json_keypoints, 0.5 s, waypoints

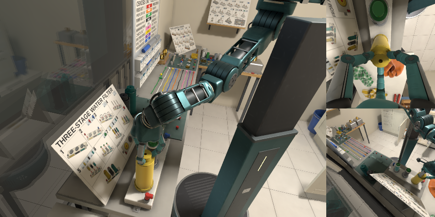R -133 540 196, 0 0 -100, -89 -45 0, 36, tips 0 -26 152, 22 13 152, -23 13 152. Base. Camera -564 664 697, 77 -30 -56, -31 -95 9
{"arm": {"points": [-133.9, 539.8, 316.0, -108.5, 552.7, 196.1, -158.3, 527.5, 195.9], "thumb": [0.0, -26.0, 151.6], "index": [22.5, 13.0, 151.8], "middle": [-23.1, 13.3, 152.0]}, "base": [0.0, 0.0, 0.000]}

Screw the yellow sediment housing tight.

{"arm": {"points": [-134.0, 541.0, 315.6, -116.5, 567.6, 195.5, -151.1, 513.8, 195.6], "thumb": [0.0, -29.8, 151.2], "index": [25.9, 14.8, 151.1], "middle": [-26.1, 14.9, 151.6]}}
